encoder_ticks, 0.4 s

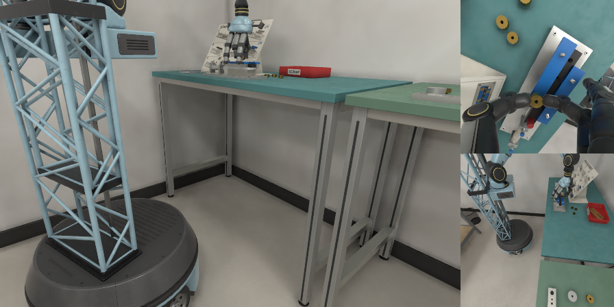R joints -26 43 -59 114 49 52 114, 620 -185 930, 0 0 -100, -99 -12 0, 18, tips 0 -23 157, 30 95 176, 0 18 159, -30 95 176. Torso joints 480. Base. Camera -510 -825 951, 80 49 -35, 53 -85 1
1747,2541,1372,3348,2603,2636,3341,18,0,-23,157,30,95,176,0,18,159,-30,95,176,480,0,0,2048

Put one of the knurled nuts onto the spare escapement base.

1749,2544,1375,3349,2607,2634,3338,3,0,-17,155,30,95,176,0,7,154,-30,95,176,480,0,0,2048
